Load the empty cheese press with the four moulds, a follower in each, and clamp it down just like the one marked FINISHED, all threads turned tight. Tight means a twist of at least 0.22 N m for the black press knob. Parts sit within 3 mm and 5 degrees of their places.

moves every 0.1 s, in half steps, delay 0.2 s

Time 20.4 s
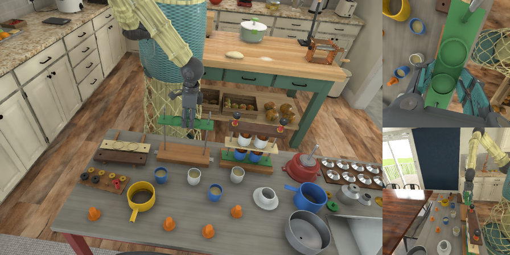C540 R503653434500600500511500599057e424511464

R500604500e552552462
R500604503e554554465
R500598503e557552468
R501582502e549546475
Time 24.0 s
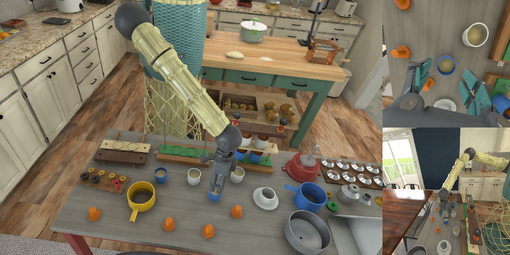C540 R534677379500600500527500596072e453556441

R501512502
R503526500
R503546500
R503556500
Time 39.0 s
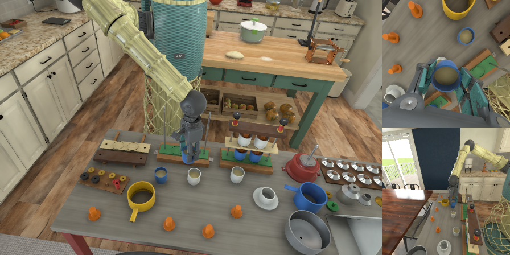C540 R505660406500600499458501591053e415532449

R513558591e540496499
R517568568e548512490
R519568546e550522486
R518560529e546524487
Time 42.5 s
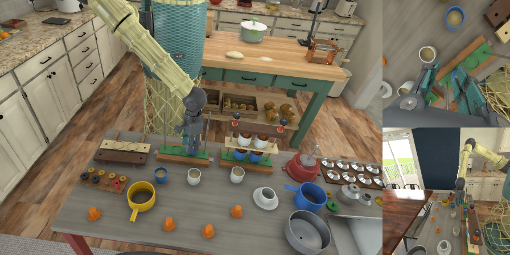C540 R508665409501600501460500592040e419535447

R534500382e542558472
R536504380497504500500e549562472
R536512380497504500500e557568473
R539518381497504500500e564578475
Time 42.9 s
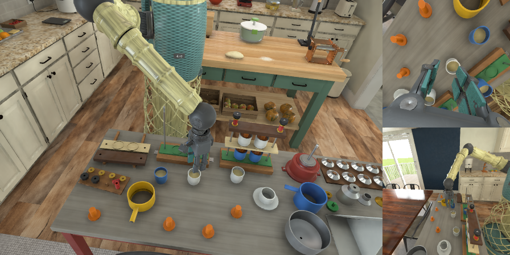C540 R514664383500600501463499593040e427548441

R538526384e571588477
R535536389497504500500e576596481
R533544396
R526546413
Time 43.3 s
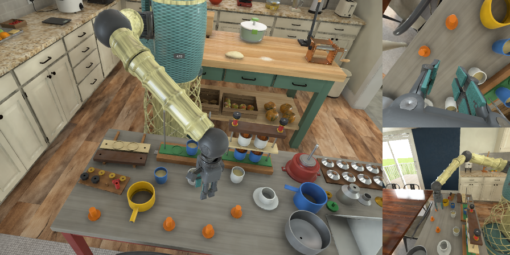C540 R521669358500600502465499594040e442567436

R521544436
R514532459496502501500
R508522478
R504510489
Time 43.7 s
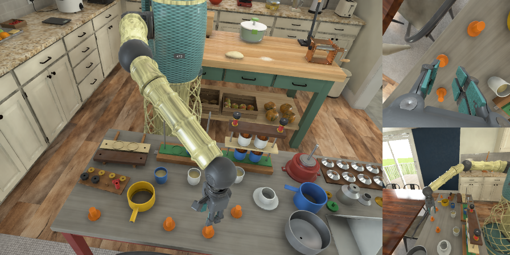C540 R525678344500600501466499594040e456586435

R502506496
hold
hold
hold
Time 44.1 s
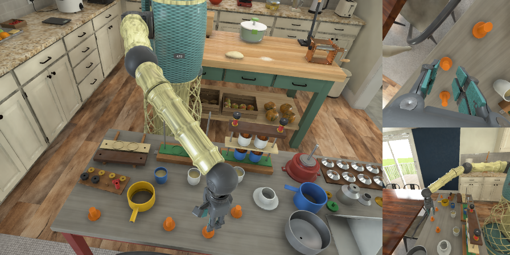C540 R526679342500600500466500594040e458588436

hold
R501510502
R503522500
R503540500
R503552500
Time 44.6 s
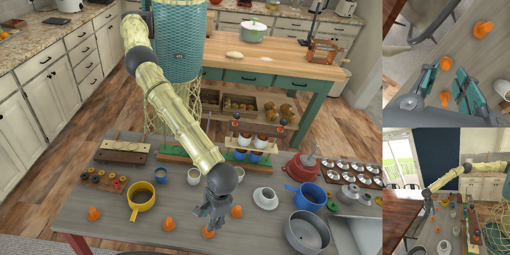C540 R526681342500600500466500594040e459589436

R501554502
R501544502
R500532500
R500520500
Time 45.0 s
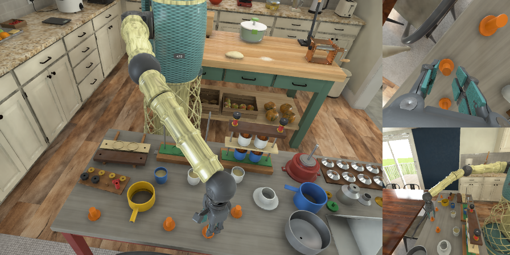C540 R527691342500600500466500594040e461597436

R500510500
hold
hold
hold
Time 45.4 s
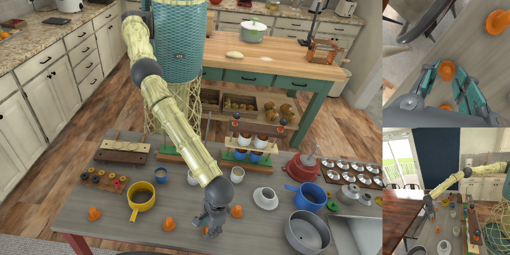C540 R526695342500600500466500594040e462599436

R500500500500500500473
hold
hold
R501498502
hold
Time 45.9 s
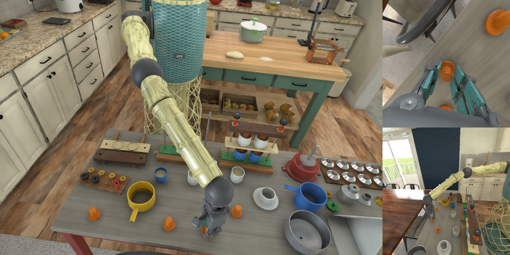C540 R526695342500600500466500594018e462599436

hold
R498492501
R498478501
R498450504e481462495
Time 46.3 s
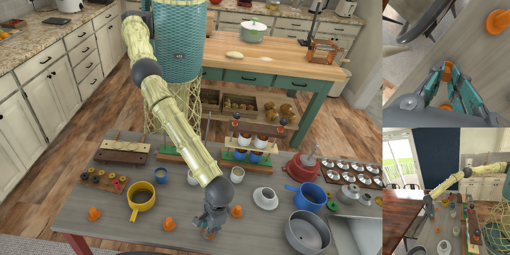C540 R527695342500600500466500594018e462599436

R497420510e465438494
R493400526e452404494
R487398548502498499500e438386498
R480410572502496499500e424380504
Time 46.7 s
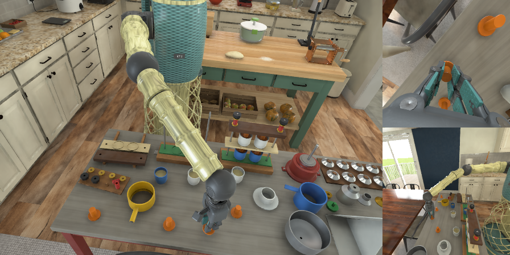C540 R526683344500600499466501594018e455585435

R473430592503496500500e417386511
R469452606503496500500e420396517
R468472614503496500500e425410521
R466484618503496500500e433422522
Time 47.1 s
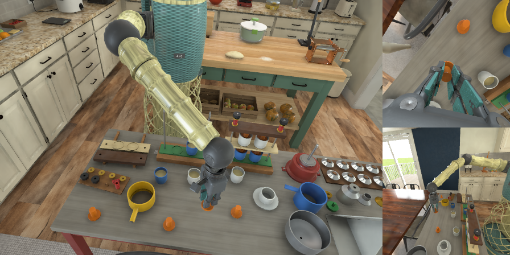C540 R521666360500600499464501593018e438560437

R464494620503496500500e440432524
R464500620e449440525
R467502620503496500500e455444527
R468504619e463448527
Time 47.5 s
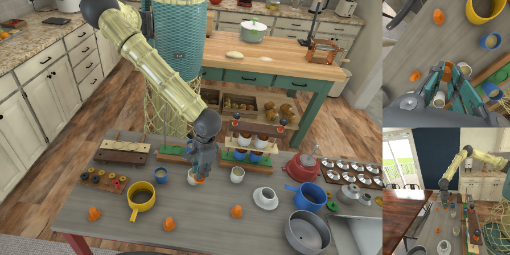C540 R514663385500600499462501592018e425544443

R470506620503496500500e470452526
R476510618e481456525
R486516615501498502500e499462521
R500520604501498502500
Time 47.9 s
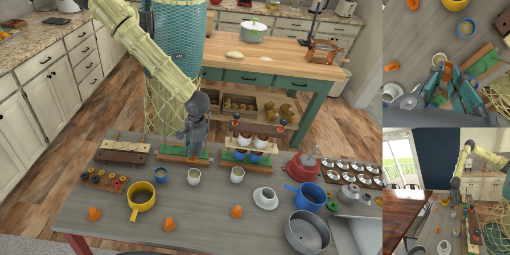C540 R507664410501600499459501591018e418532449

R515520585
R520518558
R517514535
R510508515
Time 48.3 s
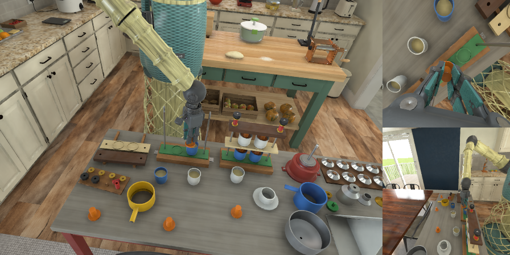C540 R508667430500600499458501591018e424527452

R505502506
hold
R501500502
hold
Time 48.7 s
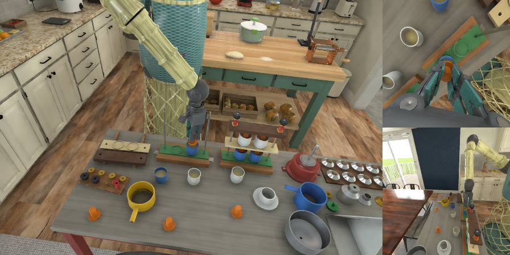C540 R510669433500600500459500591018e426527452

hold
hold
hold
R500510500
R500520500
